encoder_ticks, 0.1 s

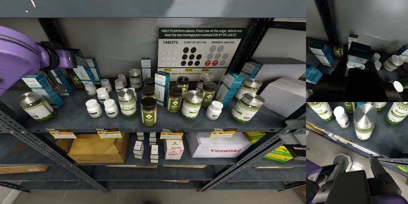R joints 122 107 112 124 -7 -136 46, 304 -393 1301, 43 31 -85, 58 -82 0, 71. L joints 117 69 106 115 -86 -97 76, 549 311 1410, 91 9 -40, 8 -100 -5, 51. Torso joints 825. Base. Head 0 40. Camera 134 0 1551, 77 0 -64, 0 -100 0
3441,3264,3323,3453,1971,503,2566,71,3377,2834,3255,3356,1068,950,2911,51,825,0,0,2048,2048,2503

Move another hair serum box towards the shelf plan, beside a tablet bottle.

3438,3265,3327,3452,1972,503,2564,71,3352,2747,3224,3249,972,1025,2875,49,825,0,0,2048,2048,2503
